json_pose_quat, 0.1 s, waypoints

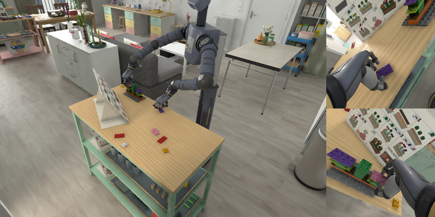R 612 -52 78, -6 7 -100, 84 55 -1, 16, tips 17 25 107, 17 67 108, 6 45 63, -10 43 56, -22 41 51. L 403 253 19, 0 0 -100, -99 -12 0, 25, tips 16 -19 107, 16 -75 107, 6 -44 74, -10 -40 66, -21 -39 59. Base. Camera 697 1470 893, -20 -79 -57, -97 23 3
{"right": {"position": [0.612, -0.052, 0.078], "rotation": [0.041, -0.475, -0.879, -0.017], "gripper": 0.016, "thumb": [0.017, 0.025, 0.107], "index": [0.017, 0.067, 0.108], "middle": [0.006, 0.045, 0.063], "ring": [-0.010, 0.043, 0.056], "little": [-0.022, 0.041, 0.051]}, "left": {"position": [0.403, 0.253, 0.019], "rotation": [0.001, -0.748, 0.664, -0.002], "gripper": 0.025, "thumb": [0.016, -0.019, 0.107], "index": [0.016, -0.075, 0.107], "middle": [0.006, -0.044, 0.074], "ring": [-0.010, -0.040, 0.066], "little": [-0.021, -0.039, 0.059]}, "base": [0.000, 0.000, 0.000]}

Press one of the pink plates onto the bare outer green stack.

{"right": {"position": [0.612, -0.052, 0.081], "rotation": [0.040, -0.472, -0.880, -0.014], "gripper": 0.017, "thumb": [0.016, 0.024, 0.107], "index": [0.017, 0.069, 0.108], "little": [-0.021, 0.041, 0.052]}, "left": {"gripper": 0.024, "index": [0.016, -0.074, 0.107], "ring": [-0.010, -0.040, 0.065], "little": [-0.021, -0.038, 0.058]}}
